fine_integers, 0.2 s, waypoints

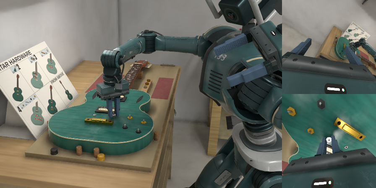R 467 -59 89, 0 0 -100, 84 54 0, 16. L 180 348 411, 89 -7 -46, 5 -97 24, 110. Base. Camera 357 994 616, 1 -92 -39, -100 -1 1
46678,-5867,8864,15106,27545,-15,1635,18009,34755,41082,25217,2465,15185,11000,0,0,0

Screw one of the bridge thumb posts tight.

46762,-5933,8872,21120,23259,-15,853,18009,34754,41082,25217,2464,15184,11000,-10,-5,0
